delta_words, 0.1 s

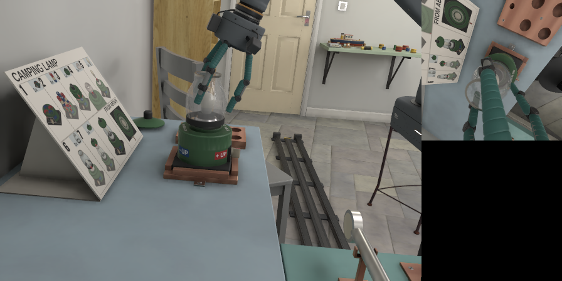R 10 231 925, -36 93 -1, 42 17 89, 95. Camera 406, 2 34 94, 100 -7 0

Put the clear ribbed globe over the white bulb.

R right 2 down 9 close 10
